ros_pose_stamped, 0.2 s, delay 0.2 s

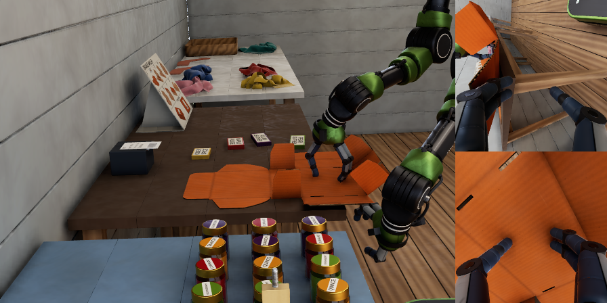R 463 29 799, 0 0 -100, -86 51 0, 61, tips 0 -39 146, 12 38 147, -12 38 147. L 415 331 750, 25 -86 -44, -13 42 -90, 60, tips 0 39 145, 12 -37 147, -12 -38 147. Base. Camera 656 1639 1326, 5 -96 -27, -100 -4 -5
right_pose: {position: {x: 0.4625, y: 0.0294, z: 0.7995}, orientation: {x: -0.497, y: 0.868, z: 0.002, w: 0.000}}
right_gripper: {position: 0.0606}
right_thumb: {thumb_x: 0.0000, thumb_y: -0.0394, thumb_z: 0.1457}
right_index: {index_x: 0.0115, index_y: 0.0384, index_z: 0.1466}
right_middle: {middle_x: -0.0115, middle_y: 0.0381, middle_z: 0.1467}
left_pose: {position: {x: 0.4145, y: 0.3306, z: 0.7500}, orientation: {x: -0.123, y: 0.840, z: -0.523, w: 0.075}}
left_gripper: {position: 0.0595}
left_thumb: {thumb_x: 0.0000, thumb_y: 0.0390, thumb_z: 0.1453}
left_index: {index_x: 0.0115, index_y: -0.0374, index_z: 0.1467}
left_middle: {middle_x: -0.0115, middle_y: -0.0378, middle_z: 0.1467}
base: {forward: 0.0000, left: 0.0000, turn_left: 0.000}

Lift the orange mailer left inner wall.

right_pose: {position: {x: 0.4602, y: 0.0279, z: 0.7871}, orientation: {x: -0.498, y: 0.867, z: 0.007, w: -0.004}}
right_gripper: {position: 0.0585}
right_thumb: {thumb_x: 0.0000, thumb_y: -0.0384, thumb_z: 0.1457}
right_index: {index_x: 0.0115, index_y: 0.0363, index_z: 0.1467}
right_middle: {middle_x: -0.0115, middle_y: 0.0379, middle_z: 0.1476}
left_pose: {position: {x: 0.4439, y: 0.2496, z: 0.8546}, orientation: {x: 0.008, y: 0.814, z: -0.581, w: 0.030}}
left_gripper: {position: 0.0596}
left_thumb: {thumb_x: 0.0000, thumb_y: 0.0383, thumb_z: 0.1450}
left_index: {index_x: 0.0115, index_y: -0.0376, index_z: 0.1466}
left_middle: {middle_x: -0.0115, middle_y: -0.0376, middle_z: 0.1468}
